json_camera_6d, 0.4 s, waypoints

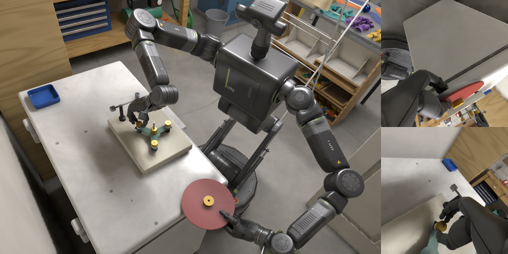R -204 -17 1065, -11 65 75, -86 -44 26, 26, tips 15 26 124, 24 68 126, 7 68 125, -10 40 64, -21 40 58. L 108 306 946, -72 -68 16, 28 -50 -82, 10, tips 15 -35 124, 24 -60 125, 7 -60 125, -10 -43 56, -22 -41 51. Base. Camera 1756, 10 -65 -75
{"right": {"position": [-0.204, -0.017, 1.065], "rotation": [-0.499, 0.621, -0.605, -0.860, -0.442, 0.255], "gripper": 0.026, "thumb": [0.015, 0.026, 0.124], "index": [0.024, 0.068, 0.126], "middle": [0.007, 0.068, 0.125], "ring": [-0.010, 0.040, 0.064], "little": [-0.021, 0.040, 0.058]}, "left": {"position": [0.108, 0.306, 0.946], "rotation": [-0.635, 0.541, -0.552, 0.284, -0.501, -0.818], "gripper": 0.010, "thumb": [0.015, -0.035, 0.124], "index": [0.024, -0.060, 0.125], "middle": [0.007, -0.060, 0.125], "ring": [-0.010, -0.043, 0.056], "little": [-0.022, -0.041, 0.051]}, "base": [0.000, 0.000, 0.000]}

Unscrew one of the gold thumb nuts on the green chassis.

{"right": {"position": [-0.204, -0.017, 1.065], "rotation": [-0.980, 0.060, -0.190, -0.169, -0.756, 0.632], "gripper": 0.026, "thumb": [0.015, 0.027, 0.124], "index": [0.024, 0.067, 0.126], "middle": [0.007, 0.068, 0.125], "ring": [-0.010, 0.040, 0.065], "little": [-0.021, 0.039, 0.060]}, "left": {"position": [0.108, 0.304, 0.945], "rotation": [-0.635, 0.543, -0.550, 0.295, -0.488, -0.822], "gripper": 0.000, "thumb": [0.021, -0.080, 0.097], "index": [0.018, -0.029, 0.107], "middle": [0.005, -0.035, 0.110], "ring": [-0.010, -0.044, 0.056], "little": [-0.021, -0.041, 0.052]}, "base": [0.000, 0.000, 0.000]}
